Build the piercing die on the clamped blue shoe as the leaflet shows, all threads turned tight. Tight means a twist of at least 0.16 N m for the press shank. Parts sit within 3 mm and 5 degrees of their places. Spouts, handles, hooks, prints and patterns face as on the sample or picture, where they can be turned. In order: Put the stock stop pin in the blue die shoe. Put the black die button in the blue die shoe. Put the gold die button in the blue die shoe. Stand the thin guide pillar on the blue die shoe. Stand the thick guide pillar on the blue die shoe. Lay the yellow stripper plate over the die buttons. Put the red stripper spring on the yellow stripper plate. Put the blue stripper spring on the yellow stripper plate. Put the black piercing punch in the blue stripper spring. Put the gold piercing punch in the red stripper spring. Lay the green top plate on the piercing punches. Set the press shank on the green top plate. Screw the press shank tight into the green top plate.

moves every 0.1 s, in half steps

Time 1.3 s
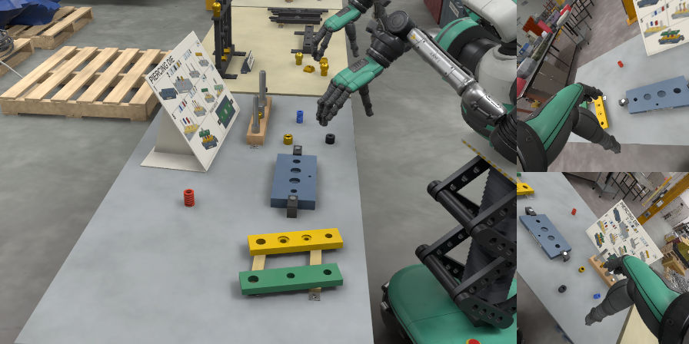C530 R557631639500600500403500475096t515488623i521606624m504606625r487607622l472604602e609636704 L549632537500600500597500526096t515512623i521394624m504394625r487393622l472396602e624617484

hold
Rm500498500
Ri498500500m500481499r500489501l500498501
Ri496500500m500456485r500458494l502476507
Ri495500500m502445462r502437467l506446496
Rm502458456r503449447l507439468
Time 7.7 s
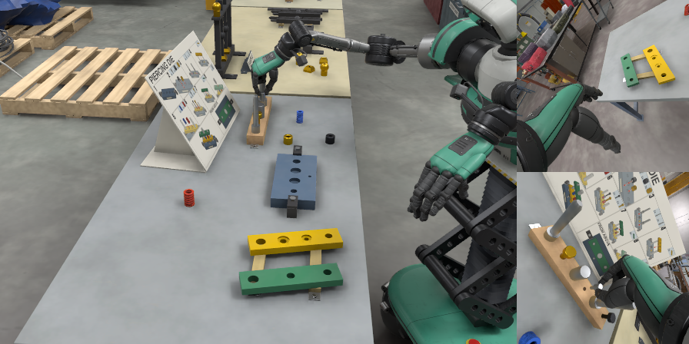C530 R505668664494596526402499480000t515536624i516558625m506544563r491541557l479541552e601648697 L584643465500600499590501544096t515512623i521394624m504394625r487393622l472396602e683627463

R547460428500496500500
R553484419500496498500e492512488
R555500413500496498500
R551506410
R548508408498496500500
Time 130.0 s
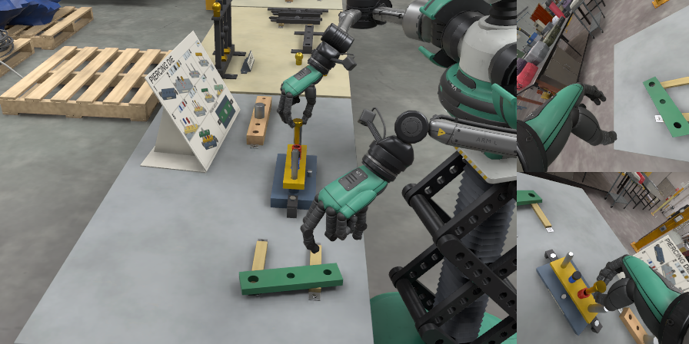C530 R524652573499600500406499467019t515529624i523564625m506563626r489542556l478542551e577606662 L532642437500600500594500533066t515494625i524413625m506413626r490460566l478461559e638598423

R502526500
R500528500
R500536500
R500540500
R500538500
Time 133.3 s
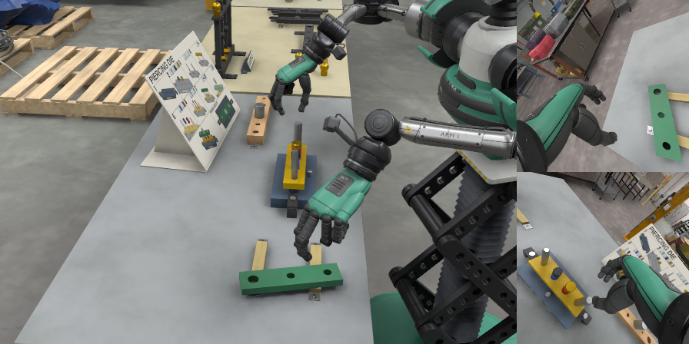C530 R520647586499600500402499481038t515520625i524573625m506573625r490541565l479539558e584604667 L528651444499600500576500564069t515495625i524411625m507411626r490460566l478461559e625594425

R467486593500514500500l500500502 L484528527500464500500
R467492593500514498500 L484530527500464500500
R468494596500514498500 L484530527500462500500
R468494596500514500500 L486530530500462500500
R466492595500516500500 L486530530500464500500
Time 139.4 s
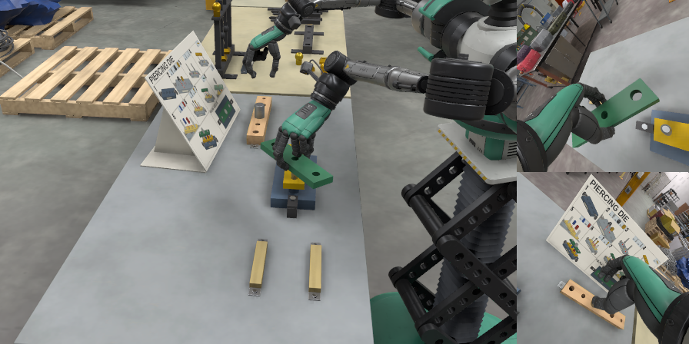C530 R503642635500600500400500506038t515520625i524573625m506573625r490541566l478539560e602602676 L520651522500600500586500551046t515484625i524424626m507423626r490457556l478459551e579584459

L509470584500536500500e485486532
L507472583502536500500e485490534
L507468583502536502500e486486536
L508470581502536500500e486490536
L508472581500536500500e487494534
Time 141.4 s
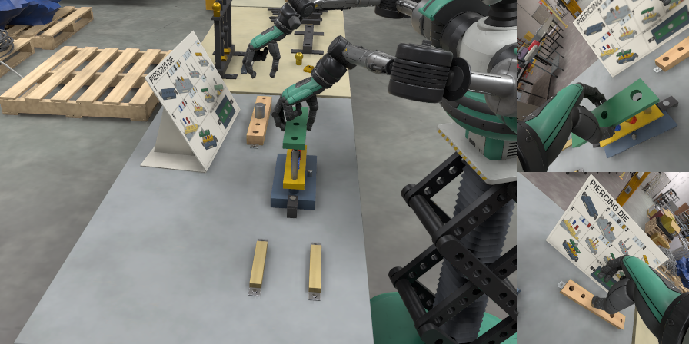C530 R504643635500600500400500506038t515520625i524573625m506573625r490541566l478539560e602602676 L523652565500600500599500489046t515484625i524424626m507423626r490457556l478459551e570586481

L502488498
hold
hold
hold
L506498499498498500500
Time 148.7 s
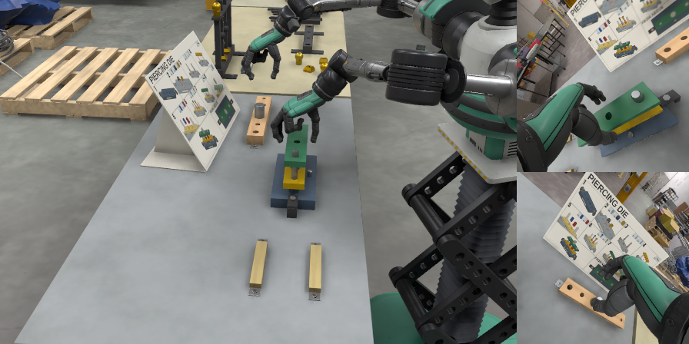C530 R503646638500600500400500507050t515515624i524579625m506579625r490541566l478539560e603602677 L524659564500600498600500491067t515494624i524413626m507412625r490459563l478461557e569588482

R494560558500504500500 L502434449500492500500r500500502
R493566562500504502500 L504450423500490500500l501500502
R494570558500504502500 L505470405500490498500r500500502e534480423
R496566550500504500500 L505484397500490498500l501500501e541484419
R497554536 L505490395500490500500
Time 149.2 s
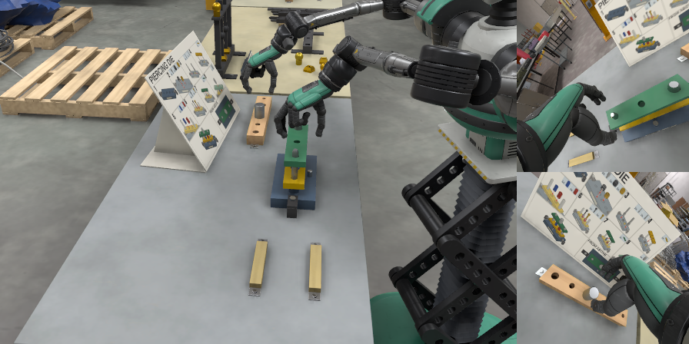C530 R502664653500600499401500511052t515514625i524580625m506580625r490541566l478539560e606603677 L525647543500600499600500500067t515494624i524412626m507413626r490459566l479461559e577582464

R498538518 L505494395500490500500
R499524506 L505494395500490500500
L505496395500490500500e560508429
L505496395498490500500e562504437
L505494397498490498500e565508440
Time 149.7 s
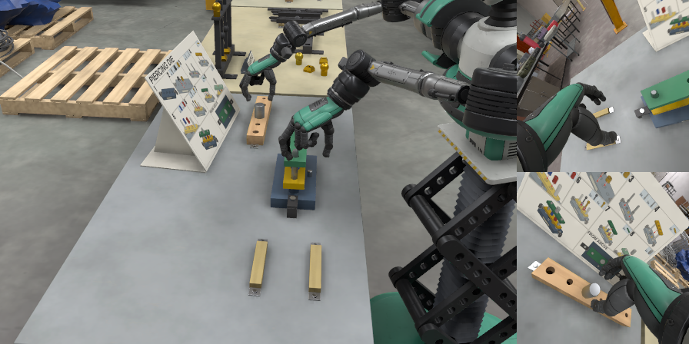C530 R501670656500600500401500511052t515514625i524580625m506580625r490541566l478539560e606604677 L527646515499600499600501509067t515494624i524412626m507413626r490459566l479461560e592584444

L505492397500490498500e571514441
L507496395500490500500e572518449
L505496395498490500500
L505494397498492500500
L505494397500490500500
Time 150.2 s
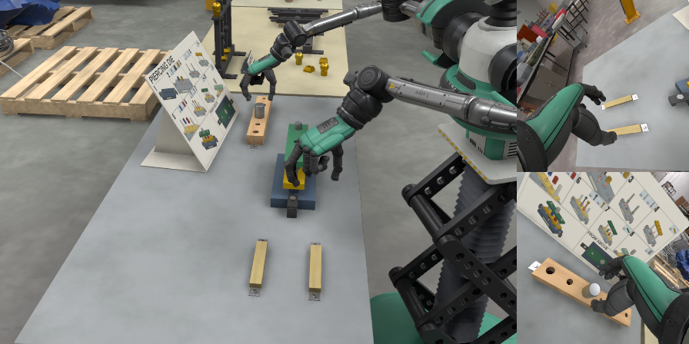C530 R501670656500600500401500511052t515514625i524580625m506580625r490541566l478539560e606604677 L528645488500600500598500517067t515494624i524412626m507413626r490459566l479461560e612589430

L505494395500490500500
L505494395500490500500
L505494397500490500500
L505494397500490500500
L505494395498490500500
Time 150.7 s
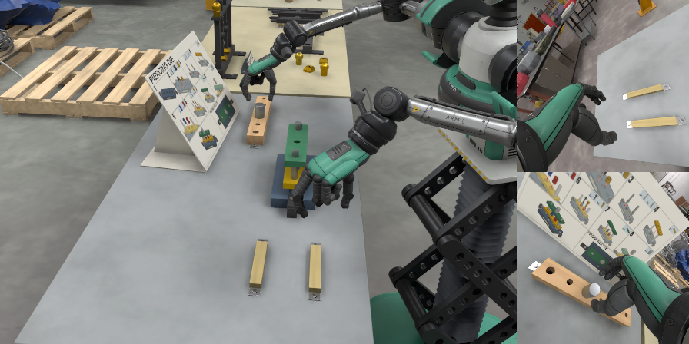C530 R501670656500600500401500511052t515514625i524580625m506580625r490541566l478539560e606604677 L530643460500600500596500526067t515494624i524412626m507413626r490459566l479461560e629596424

L506494399498490500500
L506496409500492500500
L503496425500494500500
L503496447500496500500
L502498472500496500500
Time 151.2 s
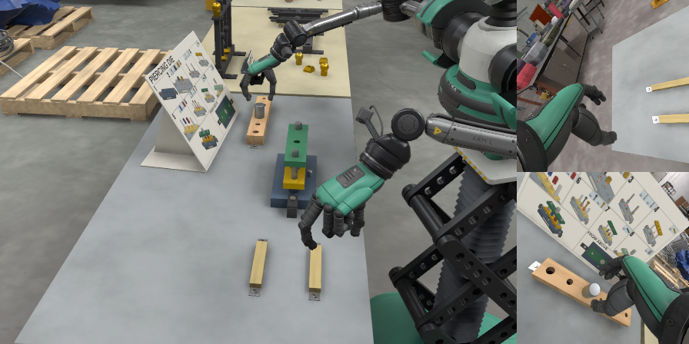C530 R501669656500600500401500511052t515514625i524580625m506580625r490541566l478539560e606604677 L531642438500600500595500533067t515494624i524412626m507413626r490459566l479461560e637599423

hold
hold
hold
hold
hold
L498500500
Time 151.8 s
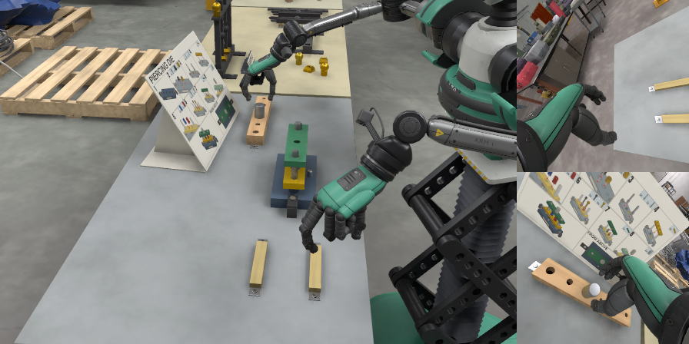C530 R501670656500600500401500511052t515514625i524580625m506580625r490541566l478539560e606604677 L531642437500600500594500534067t515494624i524412626m507413626r490459566l479461560e637600423

L498500502
hold
hold
hold
R502510500t500507500i500495500m500496500
R502524498
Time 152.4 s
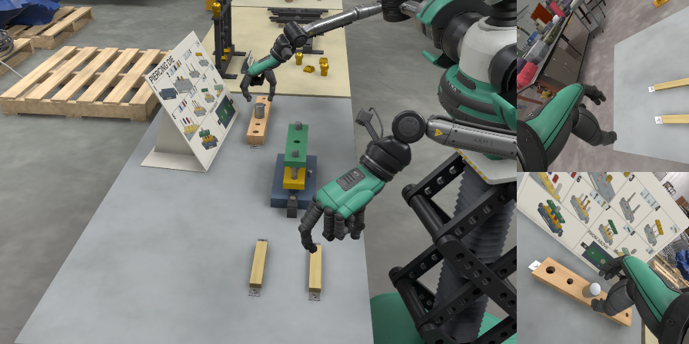C530 R502671656500600500401500511047t515517625i524578625m506578625r490541566l478539560e606604677 L531643437500600500594500534067t515494624i524412626m507413626r490459566l479461560e637599423

R502534498t500506500i500495500m500496500
R500536500t500505500i500495500m500496500 L500500500
R500530500t500504500i500495500m500496500
R500520500t500504500i500495500m500496500
R500508500t500504500i500495500m500496500
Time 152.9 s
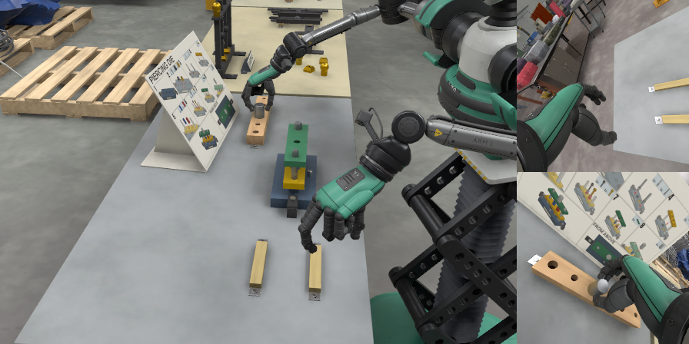C530 R502679656500600500401500511032t515524625i524570625m506572625r490541566l478539560e604606677 L531643437500600500594500534067t515494624i524412626m507413626r490459566l479461560e637599423

Rt500505500i500495500m500496500
Rt500505500i500495500m500496500
Rt500500499i500499500m500496501
Ri500500499m500496500
Rt501507498i499496499m500499499
Rt502517496i499491498m500496497r500500497l501501498
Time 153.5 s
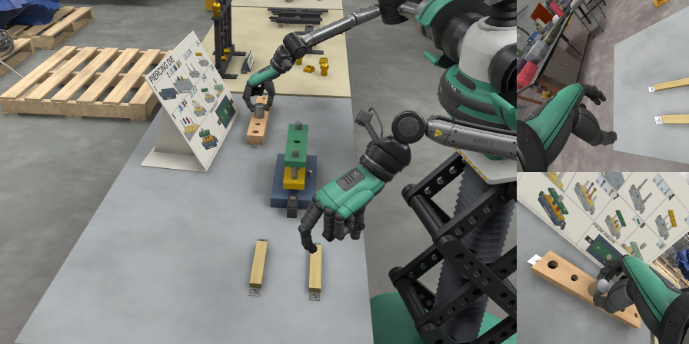C530 R502679656500600500401500511028t515525624i524568625m506567625r490541566l478539560e604606677 L531643437500600500594500534067t515494624i524412626m507413626r490459566l479461560e637599423

Rt502521495i499490498m500494497
R500496500t502519495r500500497l501501497
R500478500i498490497m500493498r500500497
R499456496i498489497l501500498
R497440467500494502500t502520494i498488497m499491497r500500497l500500498
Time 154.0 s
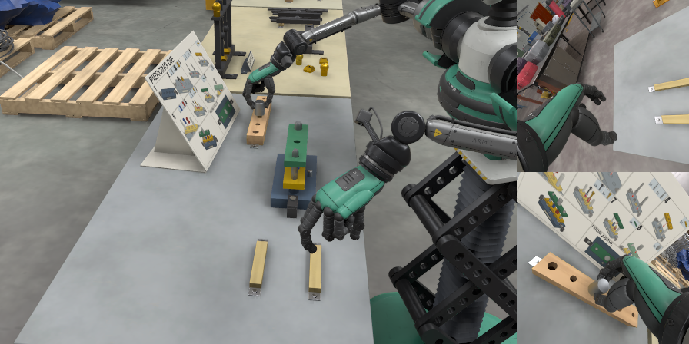C530 R502675656500600500401500511025t515528624i524567625m506567625r490541562l479540556e605605677 L531643437500600500594500534067t515494624i524412626m507413626r490459566l479461560e637599423

R495436436500488502500t502523493i498487496l500500498
R496444411500486500500t503524492i498486496m499490496r500501497l500500498
R494454399500486498500m500490496l500501498
R497462395500486500500r500501497l500501498e460498488
R503464396500486500500l500501498
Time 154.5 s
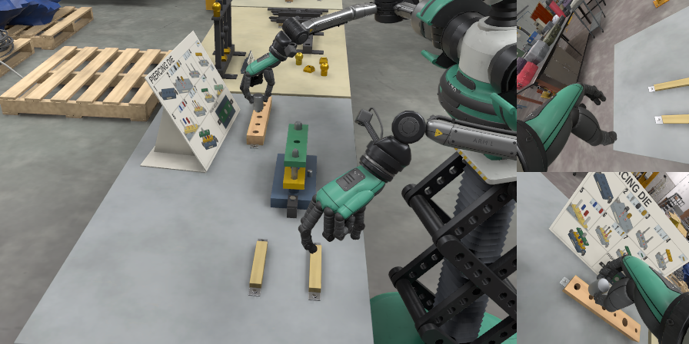C530 R500662633500600500400500499024t515528624i524567625m506567625r490541558l478541553e599605675 L531643437500600500594500534067t515494624i524412626m507413626r490459566l479461560e637599423

R509462398500486500500
R515464395500486500500r500501499l500501499
R521462398500486500500
R525464399500486500500
R531462400500486500500
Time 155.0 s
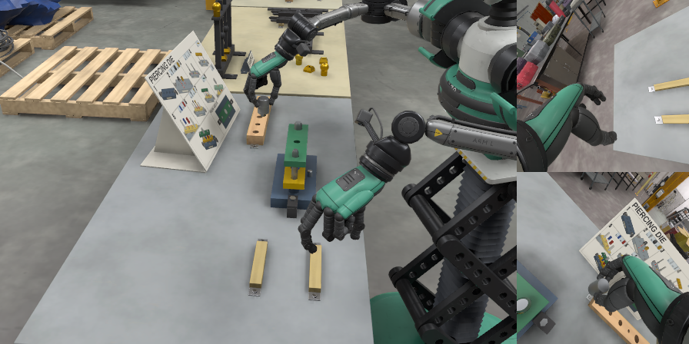C530 R504652605500600500401500486024t515528624i524567625m506567625r490542557l478542551e588605670 L531643437500600500594500534067t515494624i524412626m507413626r490459566l479461560e637599423

R536462403500486500500
R542462405498486500500e461488474
R548464408498486500500e461486472
R551466408500484500500e459488469
R553476413500484500500
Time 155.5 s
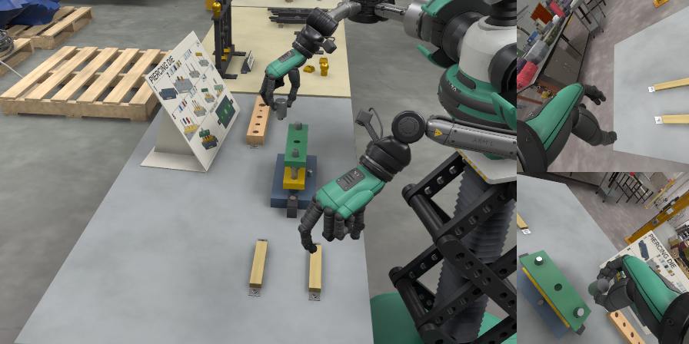C530 R514644582499600500403499475024t515528624i524567625m506567625r490542557l478542551e578602663 L531643437500600500594500534067t515494624i524412626m507413626r490459566l479461560e637599423

R548500424500488500500
R539528441500492498500
R523538468
R508532489498498500500
R502516500
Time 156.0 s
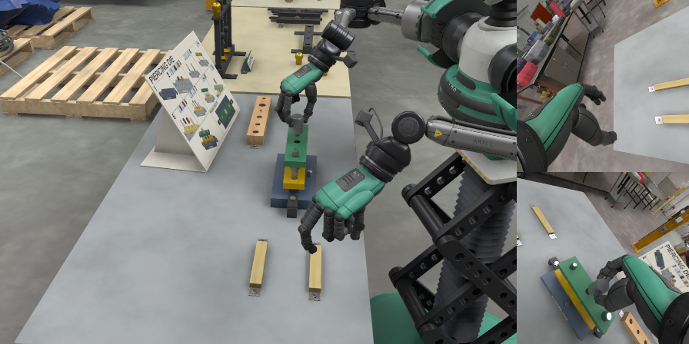C530 R524649567500600500406500467024t515528624i524567625m506567625r490542556l478542551e571605657 L531643437500600500594500534067t515494624i524412626m507413626r490459566l479461560e637599423

hold
R500498500
hold
hold
hold
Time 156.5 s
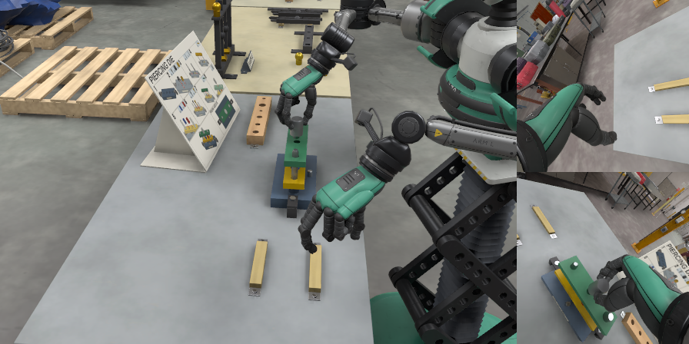C530 R524649567500600499406500467024t515528624i524567625m506567625r490542556l478542551e572605657 L531643437500600500594500534067t515494624i524412626m507413626r490459566l479461560e637599423

R502506500
R504514499498500500500
R504518499
R502516500498500500500
hold
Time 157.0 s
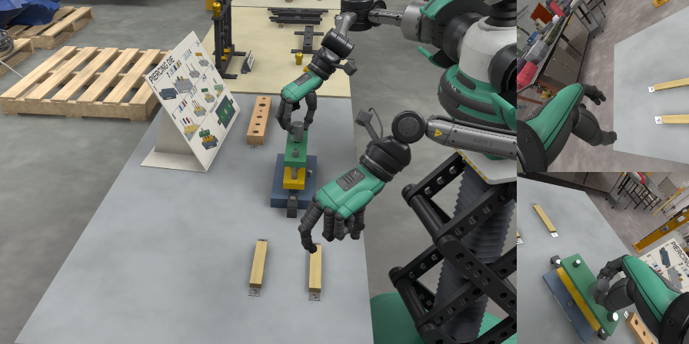C530 R524653567500600498406499467024t515528624i524567625m506567624r490542556l478542551e572606658 L531643437500600500594500534067t515494624i524412626m507413626r490459566l479461560e637599423

hold
hold
R500502500500508500500
R500504500500544498500
R500504500501582496500
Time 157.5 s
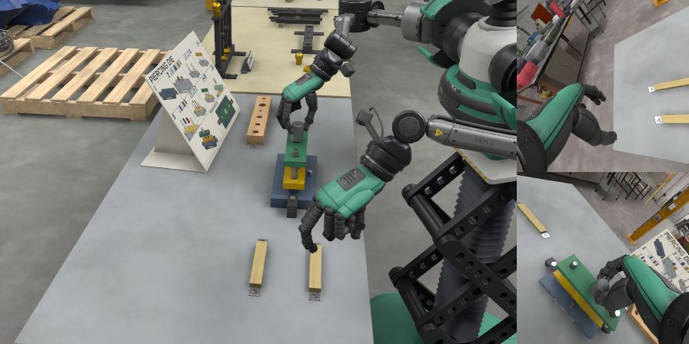C530 R524653567501600497401500487024t515528624i524567625m506567624r490542556l478542551e570607656 L531642437500600500594500534067t515494624i524412626m507413626r490459566l479461560e637599423

R498502500502600498500
R498502500502606498500
R498502502502606498500
R500502502503606496500
R502502502503606496500
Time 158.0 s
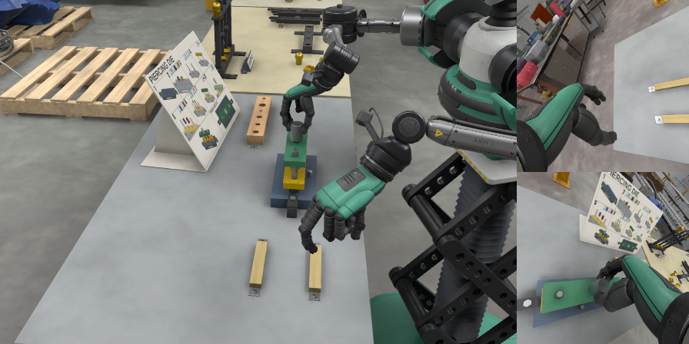C530 R524653566501600497432503573024t515528624i524567625m506567624r490542557l478542551e557609635 L531643437500600500594500534067t515494624i524412626m507413626r490459566l479461560e637599423

R500502502502606498500
R499502504502608498500
R499500504500608498500
R499498504500606498500
R499498504500606498500
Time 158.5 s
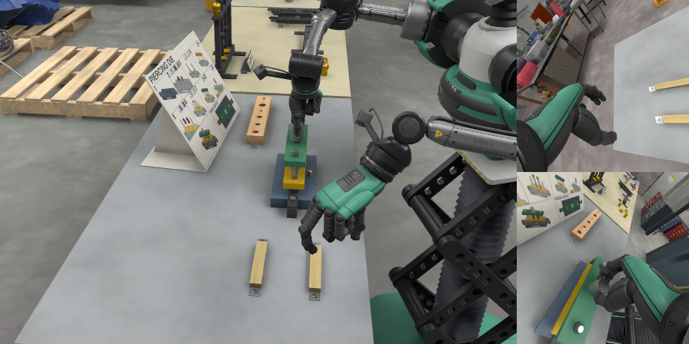C530 R524653566499600497522503598024t514527624i524566625m506566624r490542556l478542551e552592618 L531643437500600500594500534067t515494624i524412626m507413626r490459566l479461560e637599423

R500498502500606498500
R502498500501606496500
R502498500501606496500
R502498500500604498500
R502500500500604498500
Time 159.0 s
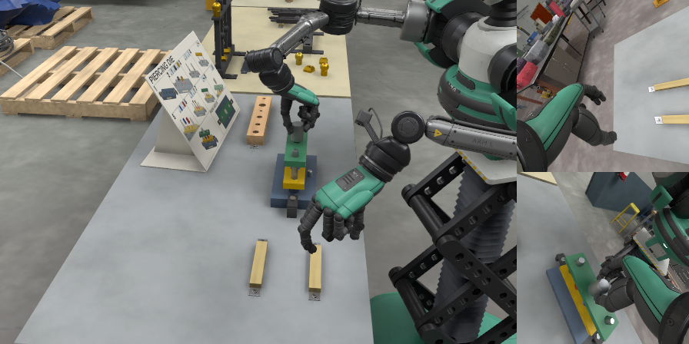C530 R524653566499600499593501538024t514527624i524566625m506566624r490542556l478542551e552595617 L531643437500600500594500534067t515494624i524412626m507413626r490459566l479461560e637599423

R502500500500606498500
R502498500498606498500
R502500500498606498500
R502500500498606498500
R502498500500606498500
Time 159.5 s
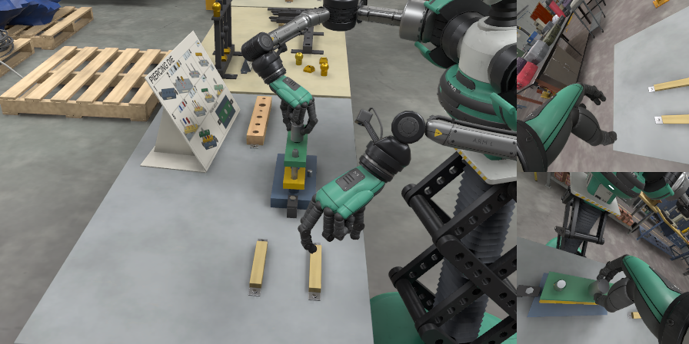C530 R524653566500600500584500445024t514527624i524566625m506566624r490542556l478542551e556598634 L531643437500600500594500534067t515494624i524412626m507413626r490459566l479461560e637599423

R502498498500606498500
R502500498498606498500
R502500498498606498500
R502500498500606498500
R502500498500604498500
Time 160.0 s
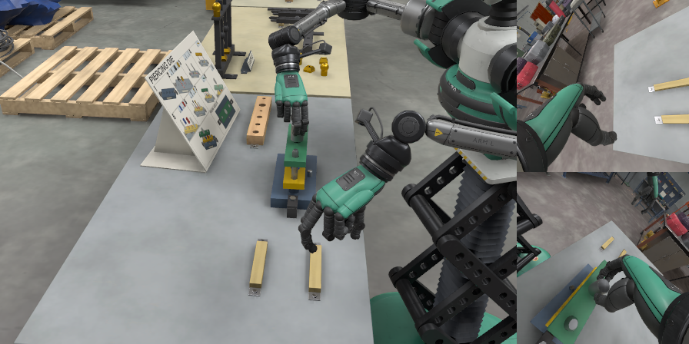C530 R524653566502600501502501400024t514527624i524566625m506566624r490542556l478542551e569596654 L531643437500600500594500534067t515494624i524412626m507413626r490459566l479461560e637599423

R502500498500598500500
R502498498498562500500
hold
hold
R502498498500500502500
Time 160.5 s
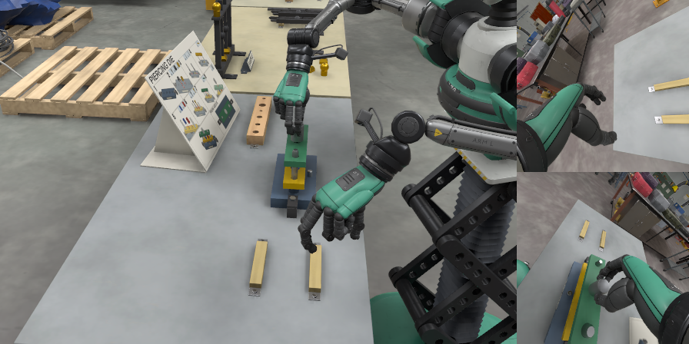C530 R524653566503600499466500406024t513527624i524566625m506566624r490542556l478542551e574593659 L531643437500600500594500534067t515494624i524412626m507413626r490459566l479461560e637599423

hold
hold
R500500498500498500500t504519495i498489497m500493498
R500500498502496502500t501506499i499496499m500498499
R500500498502494502500t500499500i500501500m500501500
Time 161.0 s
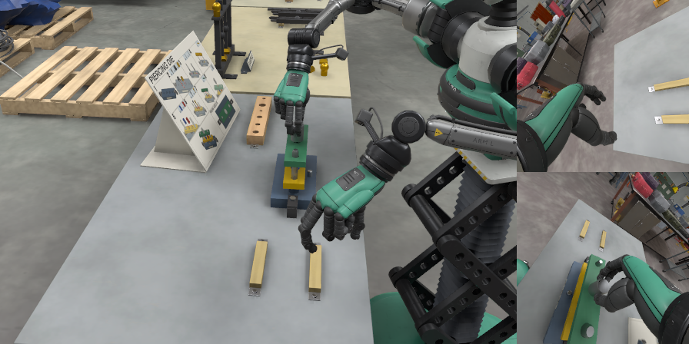C530 R524653566502600500467500406026t513526624i524567625m506567624r490542556l478542551e574593659 L531643437500600500594500534067t515494624i524412626m507413626r490459566l479461560e637599423

R500500498502488502500t500499500i500501500m500501500
R500500498500460502500t500499500i500502500m500502500
R500500500500428502500t500499500i500503500m500503500
R498500500500408502500t500494499i500506500m500506500r500499501l500499501
R498500500500400500500t501491500i500507500m500508501r500499504
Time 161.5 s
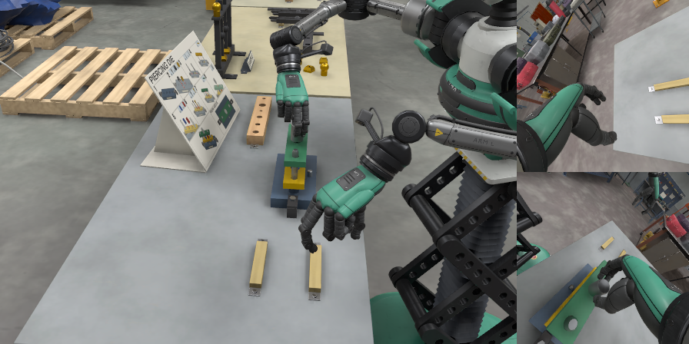C530 R524653566500600501521501402036t513522624i524572625m506572625r490542557l478542552e569596654 L531643437500600500594500534067t515494624i524412626m507413626r490459566l479461560e637599423

R500500500500396500500t501493500m500505501l500499503
R500500500500396500500t501497500i500503500r500499503l501498506e449506422
R500500500500396500500r500499505
R498498500500396500500m501501500r500499505l500500503
R498500500502396500500r500500504l500500502
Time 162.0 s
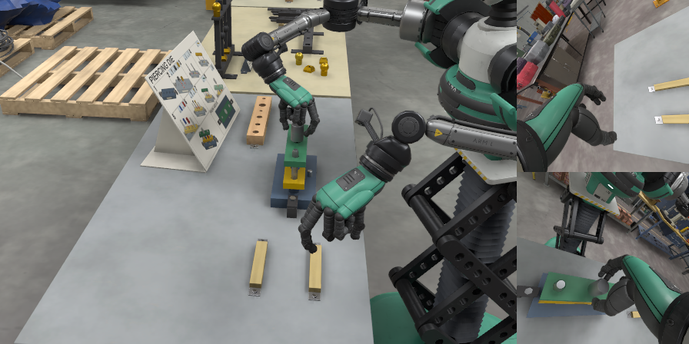C530 R524653566500600499592500461044t515517624i524576625m506576625r490540564l478540558e556599634 L531643437500600500594500534067t515494624i524412626m507413626r490459566l479461560e637600423

R498500502502396500500r500500502
R500500502502396500500e481476423
R500500502502396500500l501500501e491444427
R498500502504396501500e500428431
R497500504504396501500e507430444
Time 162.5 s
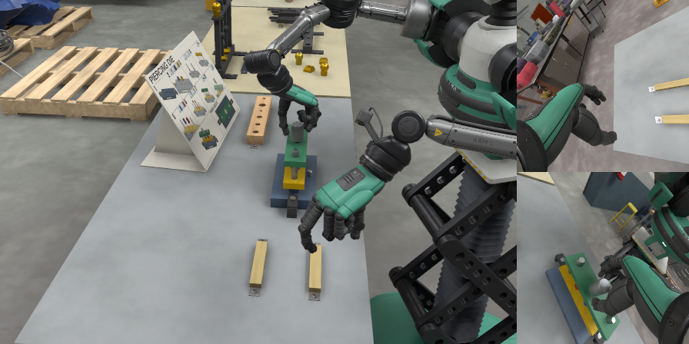C530 R524654566500600500585500553045t515517624i524576625m507577625r490540566l479539559e552590614 L531643437500600500594500534067t515494624i524412626m507413626r490459566l479461560e637599423

R499500504502396500500e510440459
R500498502500396500500
R500498502500396498500
R500500502500396498500e512466513
R500500502500396500500
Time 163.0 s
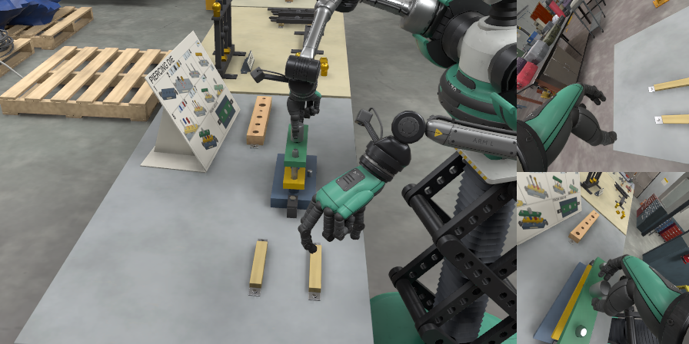C530 R523654566500600501505499600045t515517624i524576625m507577625r490540566l479540559e555578611 L531642437500600500594500534067t515494624i524412626m507413626r490459566l479461560e637599423

R500498500500398500500
R502500500500398498500
R502500500500398498500
R500500500500398498500
R500500500498396498500
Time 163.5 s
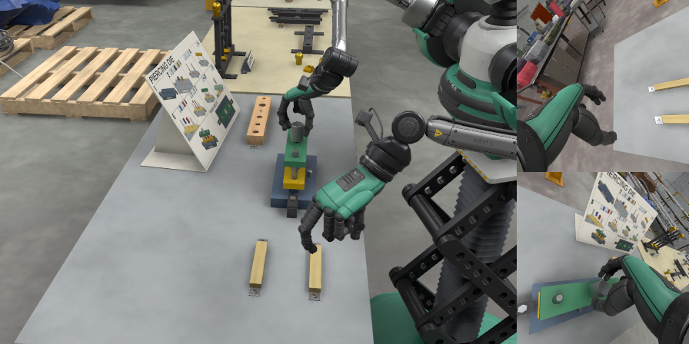C530 R523653566500600501421499562045t515517624i524576625m507577625r490540566l479540559e560572624 L531643437500600500594500534067t515494624i524412626m507413626r490459566l479461560e637599424

R502500500498396500500
R502500500498398500500
R502500500498398498500
R500500500498398498500e544544595
R498498500498426500500
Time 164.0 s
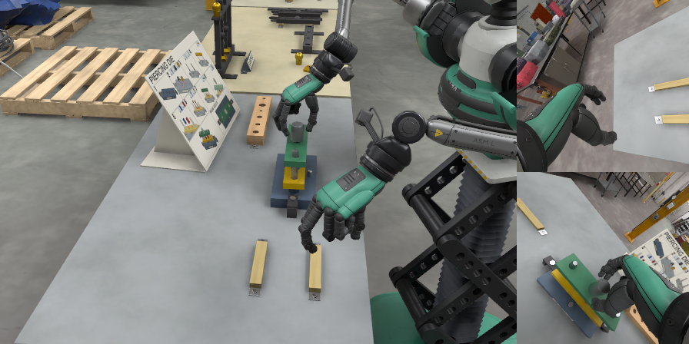C530 R524654566500600501404500473045t515517624i524576625m507577625r490540566l479540559e570577648 L531643437500600500594500534067t515494624i524412626m507413626r490459566l479461560e637599424

R498498502498468502500
hold
hold
hold
hold
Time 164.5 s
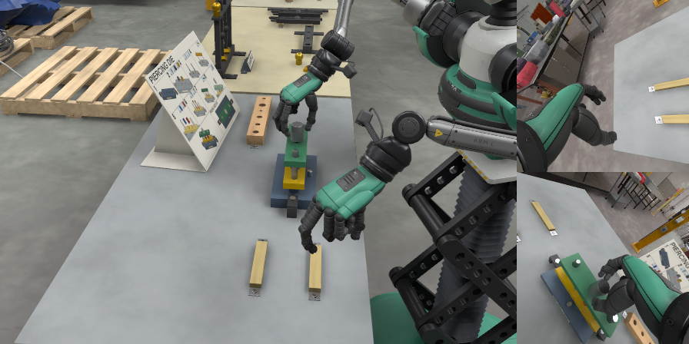C530 R523653566499600501406499467045t515517624i524576625m507577625r490540566l479540559e572579652 L531643437500600500594500534067t515494624i524412626m507413626r490459566l479461560e637599423

hold
hold
R500500500t500504500i500496500m500496500
R500500500500502500500t500505500i500495500m500495500
Ri500495500m500495500
R500500500500502500500t500504500i500495500m500495500
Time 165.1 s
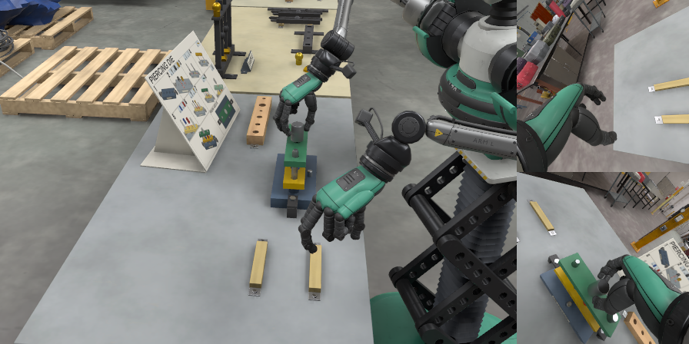C530 R523653566499600500405500468036t515521624i524572625m507572625r490540566l479540559e571579652 L531643437500600500594500534067t515494624i524412626m507413626r490459566l479461560e637599423

R500500500500504500500t500503500i500495500m500495500
Rt500503500i500495500m500495500
R500500500500502500500t500499500i500494500m500494500
R500500500500504500500i500494500m500494500
R500500500500520500500i500499500m500494500
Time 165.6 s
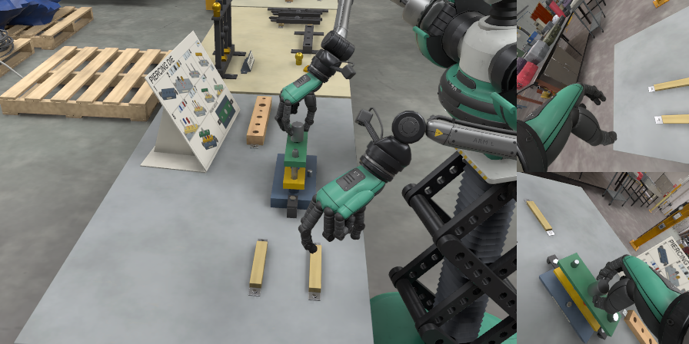C530 R523653566499600500404499471028t515522624i524565626m507564626r490540566l479540559e571579651 L531643437500600500594500534067t515494624i524412626m507413626r490459566l479461560e637599423

R502500500500556500500t501502500i499498499m500499499
R502500502502588500500t501512498i499494498m499495497r500500499l500500499
R500500500502602500500t502521495i498489496m499491495r500500497l500500497
R498498500502604500500t502525493i498487496m499488495
R498498500502604502500t503524493r500500497
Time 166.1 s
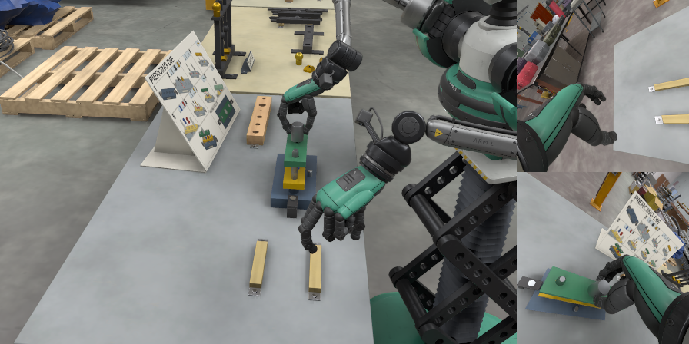C530 R523654566500600500410500543025t513524624i524563625m506563625r490540563l479540557e561577634 L531643437500600500594500534067t515494624i524412626m507413626r490459566l479461560e637599423

R498498500502604502500i498488496r500500497l501501498
R498496500500604502500t505524493l501501498
R498496500500604502500r500500497l500501498
R498496500500604502500
R496496497500604502500i498488496r500501497l500500498
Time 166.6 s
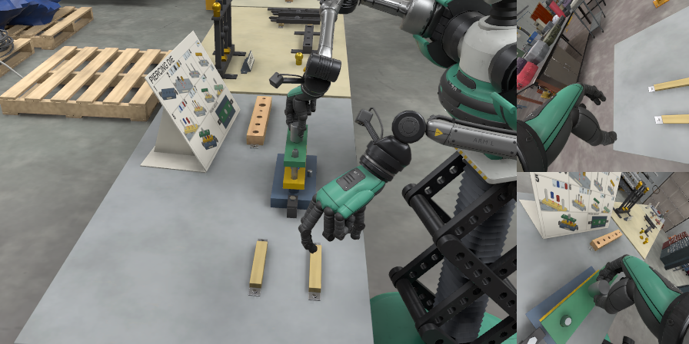C530 R524654566499600500482500598024t513524624i524563625m506563625r490540560l479541554e554582617 L531643437500600500594500534067t515494624i524412626m507413626r490459566l479461560e637599424

R496496497500604500500
R496496499500604500500l500501498
R498496500500604502500i498487496r499501498l500501498
R498496500500604502500
R496496499500604502500
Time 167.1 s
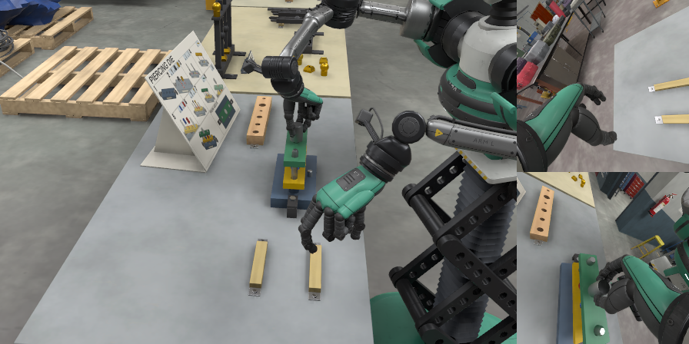C530 R524654566499600501570500572024t513524624i524563625m506563625r490542556l478542551e552590613 L531643437500600500594500534067t515494624i524412626m507413626r490459566l479461560e637599423

R498496502500606502500t505523493r500502499
R498496502500606502500
R498496502500606502500
R498496502497604504500
R497496504497604504500
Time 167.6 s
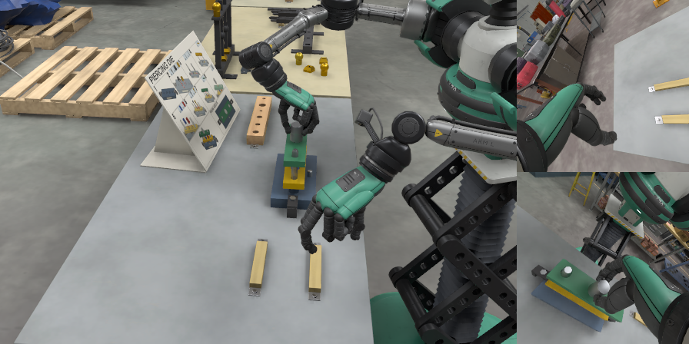C530 R524654566499600502599501485024t514525624i524563626m506563625r490543556l478542551e554594625 L531643437500600500594500534067t515494624i524412626m507413626r490459566l479461560e637599423

R499496504500606502500
R500496502500606502500
R500496502500606502500
R499496504500606502500
R501496504499606504500
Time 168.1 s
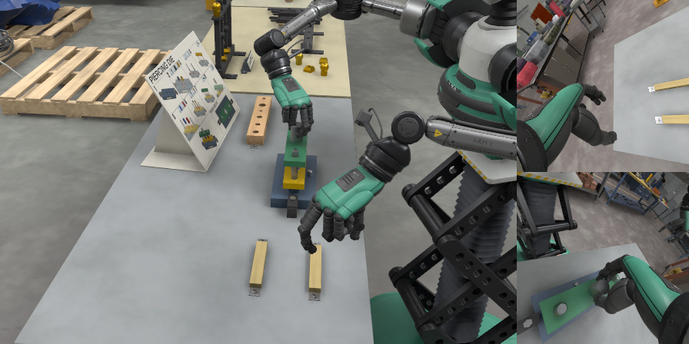C530 R524654566501600503545502411024t514525624i524563626m506563625r490543556l478542551e563593646 L531643437500600500594500534067t515494624i524412626m507413626r490459566l479461560e637599423

R501496504499606504500
R502496502500604502500
R500494500498592502500
R502494500498554502500
hold
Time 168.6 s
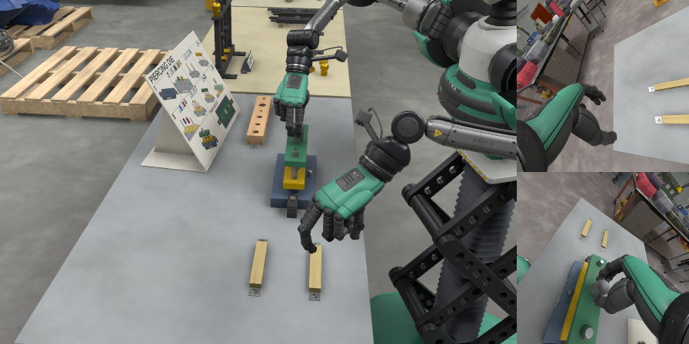C530 R524654566502600501467502406024t514525624i524563626m506563625r490543556l478542551e573587657 L531643437500600500594500534067t515494624i524412626m507413626r490459566l479461560e637599424

R502494500500502502500t506523493i497486495
hold
hold
R502494500500498502500t503516496i499491497m500493497
Rt500504499i500498499m500498499
